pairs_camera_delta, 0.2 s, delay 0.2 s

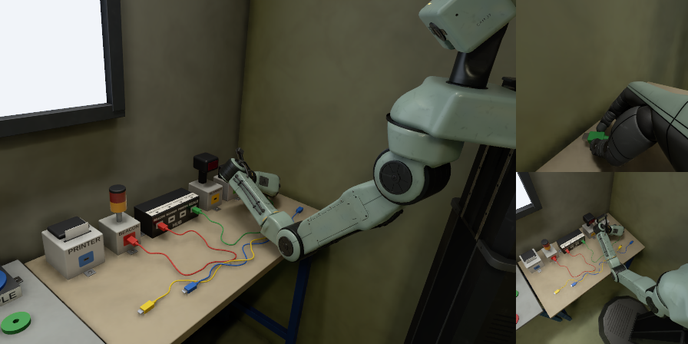R 35 64 1444, -1 32 95, 99 10 -2, 4, tips 20 39 148, 21 71 150, 8 53 80, -13 50 71. Base. Camera 666, 10 -91 -40

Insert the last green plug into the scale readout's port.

position x=-2 y=-3 z=-7 rotation rx=+0.3 ry=-2.7 rz=-1.2 grip=-4 thumb thumb_x=+1 thumb_y=+7 thumb_z=-2 index index_x=+1 index_y=-6 index_z=-2 middle middle_x=+0 middle_y=+0 middle_z=-3 ring ring_x=+0 ring_y=+1 ring_z=-3 | base forward=+0 left=+0 turn_left=+0.0
